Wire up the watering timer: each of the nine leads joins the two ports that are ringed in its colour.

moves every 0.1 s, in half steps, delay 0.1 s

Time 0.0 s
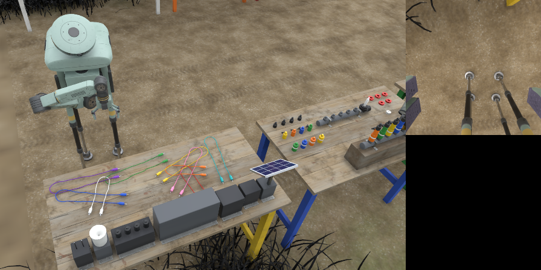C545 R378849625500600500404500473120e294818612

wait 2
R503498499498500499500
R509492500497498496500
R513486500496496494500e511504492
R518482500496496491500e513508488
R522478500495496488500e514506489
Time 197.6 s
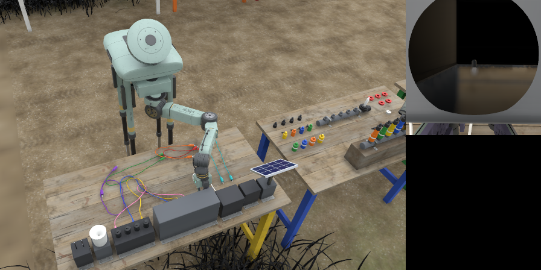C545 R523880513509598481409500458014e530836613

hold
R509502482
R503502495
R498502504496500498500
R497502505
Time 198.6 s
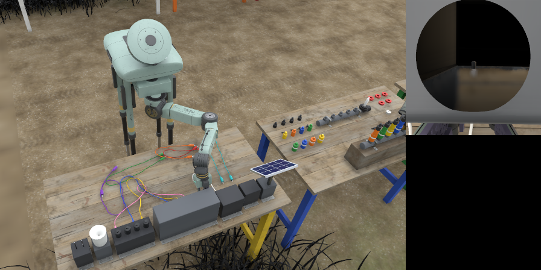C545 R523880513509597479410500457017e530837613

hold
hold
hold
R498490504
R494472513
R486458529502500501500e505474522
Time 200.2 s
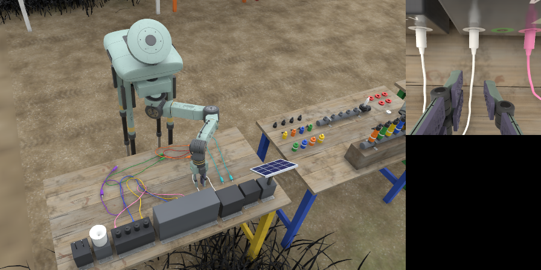C545 R518867525508598482410500457026e532830621

R535506533501504498500
R555508551503506499500
R569510564504508497500e517510566
R578514573502508496500e516510577
R584514578502508496500e513508584
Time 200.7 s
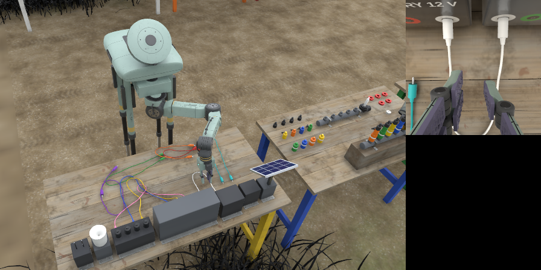C545 R529869535509598483408502461026e536832631

R576512572504508497500
R568512566504508495500
R552510549502506496500
R535506533501504498500
R517502515
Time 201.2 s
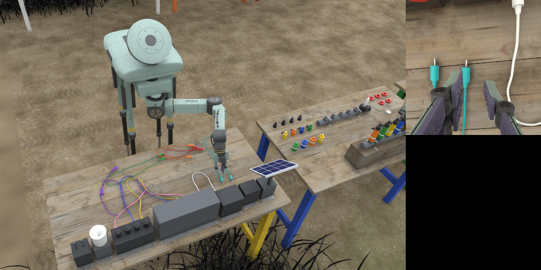C545 R548872553511598484405505468026e538836649

R505500504
hold
hold
R500526500500502500500
R502552501500504500500e502522510
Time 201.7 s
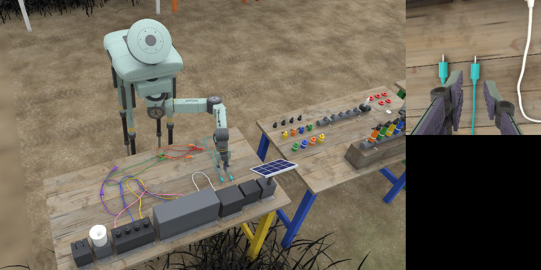C545 R551873555511598484405506469026e538836651

R504566502
R501564503500502500500
R499554502
R500538500
R500518500
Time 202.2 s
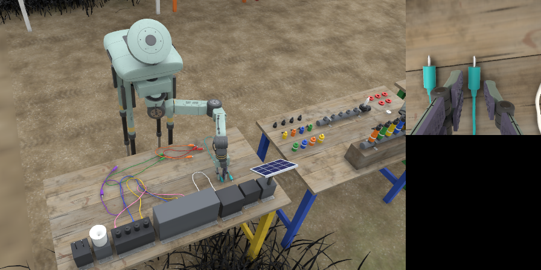C545 R551889555511598484404506471026e539844653

hold
hold
R500502500500500500474
hold
hold
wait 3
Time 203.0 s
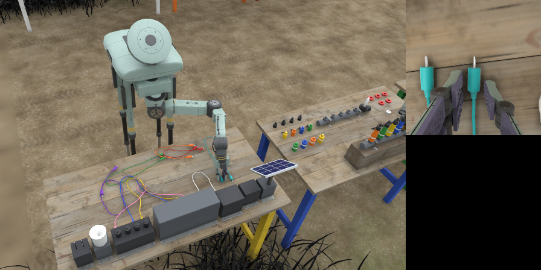C545 R551890555511598484404506471024e539846654

hold
hold
R498502499
hold
R498490499
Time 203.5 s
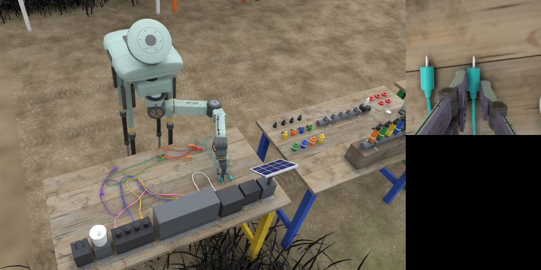C545 R551890555511598484404506471014e539846654

R498466499e500478496
R498436499e498456495
R496408498
R478404490
R446412474502498501500
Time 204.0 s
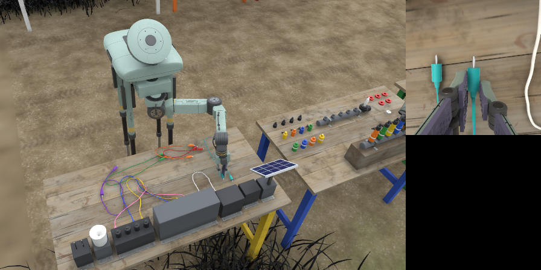C545 R550878555511598484404506471013e538838652

R418446458500496500500e494462453
R402482450499494502500e495478451
R395506447498494504500e495492446
R393514446498496504500e493496441
R392514448496496503500e489496435
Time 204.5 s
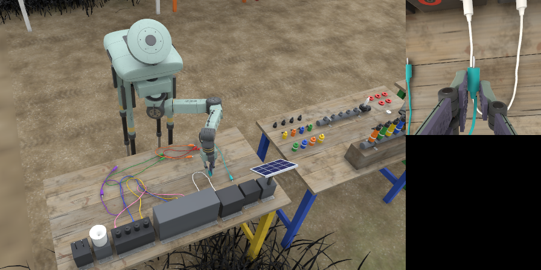C545 R528866544511598484406505467013e537830640

R390512447497494501500e485492430
R388512446499494502500e480496422
R391512445498496504500e475496419
R391514445496496503500e468492418
R390514447496494503500e464494418
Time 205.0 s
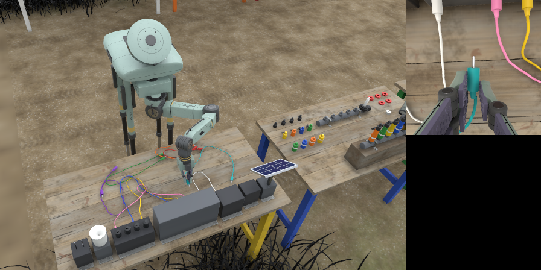C545 R498869530510598483407503463013e531828619

R391514445e457496415
R396514443497496501500e451498417
R413520436496496503500e450508420
R444530428496496503500e452512430
R473536432
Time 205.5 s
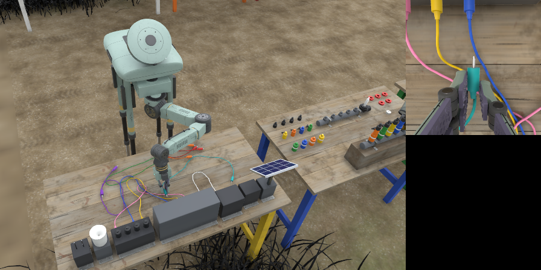C545 R470874515509598482409501459013e518827597

R501528452
R512516470
R511508487
hold
R502500501
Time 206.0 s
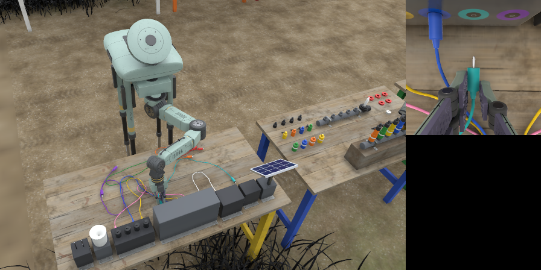C545 R467880503509598481409500458013e513831589

hold
R505500489
R515500474
R519500465
R517500468
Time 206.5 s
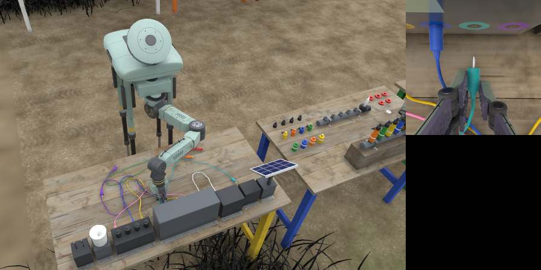C545 R469880500509598481409500458013e512831588

R512500475
R510500478
R508500484
R507498486
R507498486e492492494
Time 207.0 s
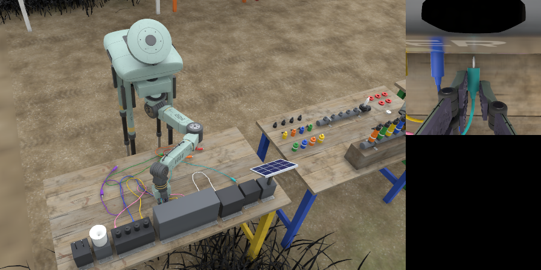C545 R472880494509598481409500458013e508832585

R506500487498500499500
R508500488496500498500
R507500486496500498500
R507500486496500498500
R510500483495500497500
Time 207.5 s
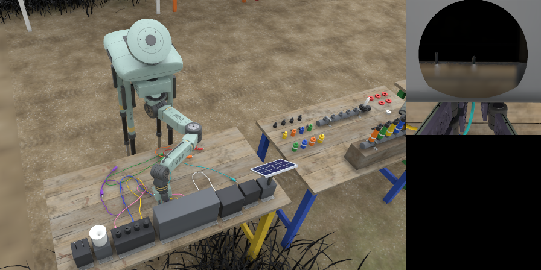C545 R473880491509598481409500458013e507832583

R511502481
R511502481
R511502481
R511502481
R508502488
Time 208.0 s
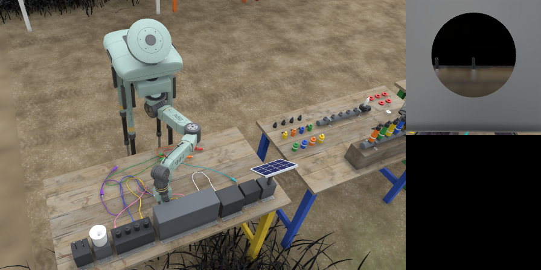C545 R474880489509598481409500458014e506832582

R502502501496498498500
R499502506498500499500
hold
hold
R500500504502498501512
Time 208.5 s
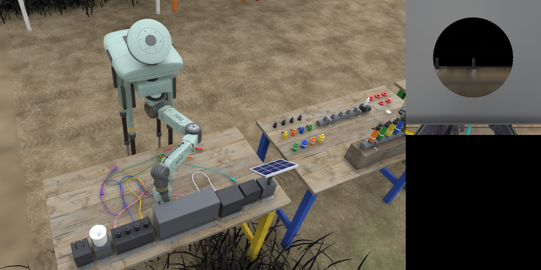C545 R474880489509597479409500459013e507832583

hold
hold
hold
R499498502
R494482508
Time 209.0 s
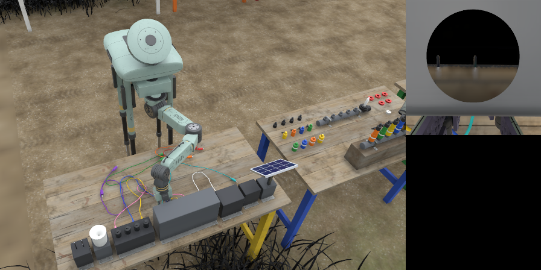C545 R474880490509598480409500458026e507832583

R489464519
R480454537502500501500e508470515
R476452550504500502500e512464521
R480462546504500502500e513478519
R484474532e506488510
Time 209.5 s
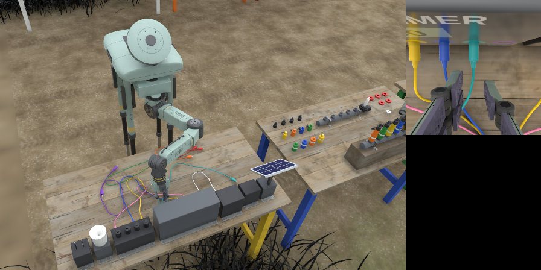C545 R469869499509598481409500458026e509826587

R492490516
R497496505
hold
hold
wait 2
R520498514502498501500
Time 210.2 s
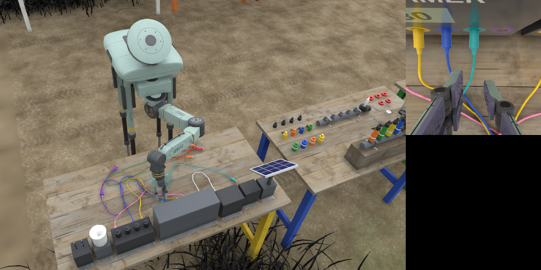C545 R468867502508598482409500458026e510825588

R542496529503496499500
R566494547501494498500e544496552
R582492560500494500500e553494570
R593490569500492500500e556494582
R599490572503490499500
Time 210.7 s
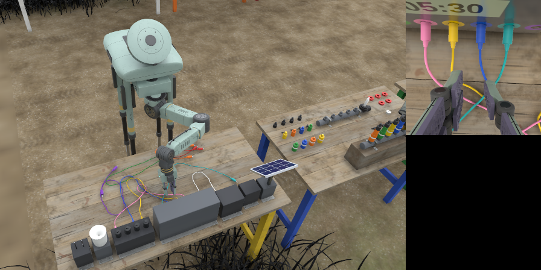C545 R481866511510598483411501454026e519824599

R600490573503490499500
R599490572503492499500e539502585
R600490573503490499500e534502590
R599490572503490499500e527502586
R602492574503490499500e523504586
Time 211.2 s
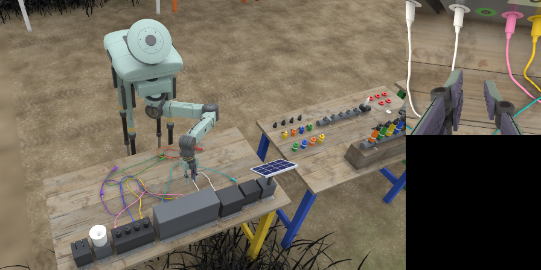C545 R508863530512598484415502447026e532825622

R599490572503492499500e517504579
R599490572501492498500e513506575
R600490573501490498500e507502572
R599492572503490499500e504502566
R597490571503490499500e501502563
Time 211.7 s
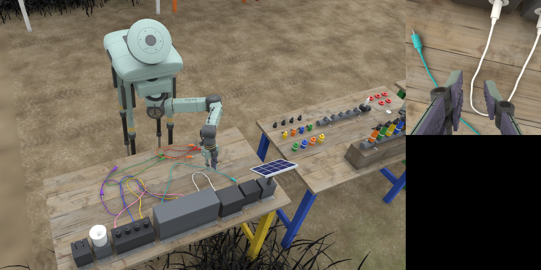C545 R536861550513598486420502440026e536827644

R599490575501490498500e499500557
R599490575501492498500e497502552
R599490572503492499500e495502547
R600490573504490497500e495498538
R599490572502490496500e495498533
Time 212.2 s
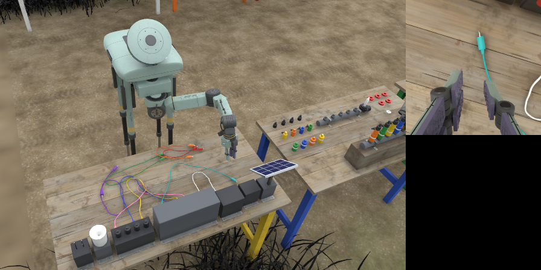C545 R563858569515598489425503433026e536827660

R600490573501490498500e494494526
R600490573501490498500
R596490568501490498500
R590492566503492499500
R577492557504494497500e498488495
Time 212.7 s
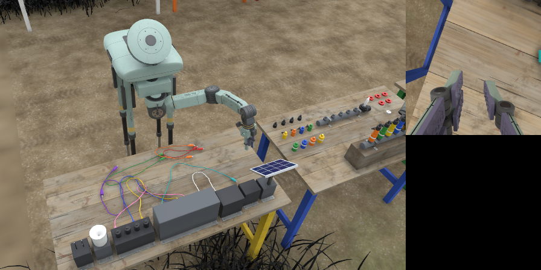C545 R591855589516598491432505427026e535827665

R560494542502494496500e498488495
R542494529e502492492
R523498513501498498500
hold
hold
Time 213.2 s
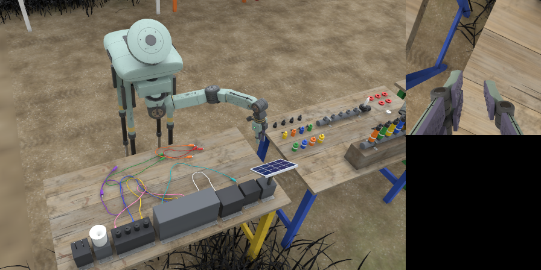C545 R606854599517598493435506424026e535825664

hold
hold
B500497500
B501491500
B503485500
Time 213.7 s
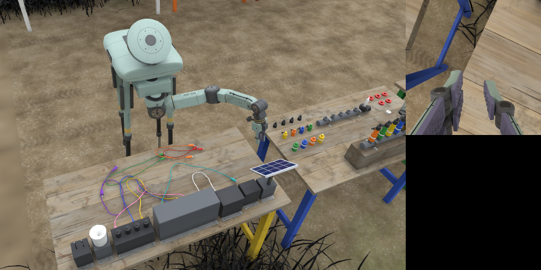C545 R606854599518598493435506424026e535825663

B504480500
B504475500
B504470500
B505466500
B506463500
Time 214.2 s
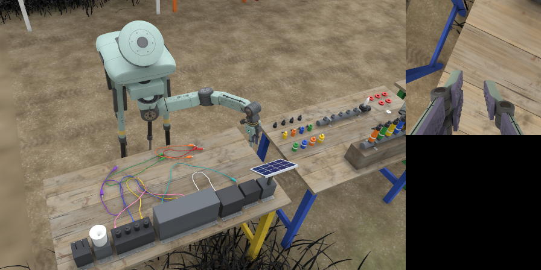C545 R594854591518598493435506424026e525825657

B506461500
B506460500
B507458500
B507458500
B506460500
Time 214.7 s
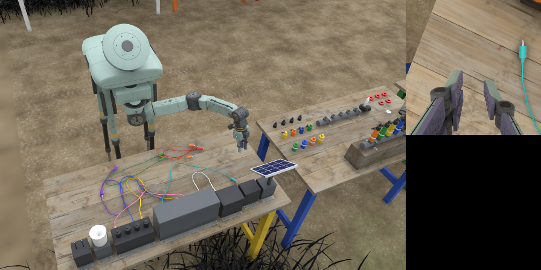C545 R575854579518598493435507424026e507825645

B506462501
B506464501
B505468500
B504473499
B503478500
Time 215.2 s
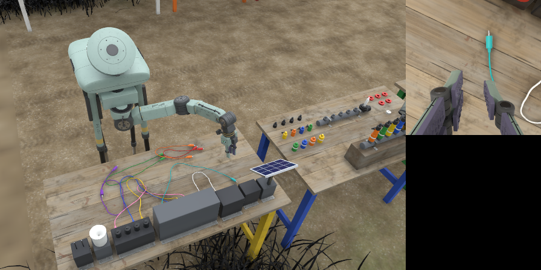C545 R559854568518598493435507424026e490825634

B502484500
B502489500
B501494500
hold
hold
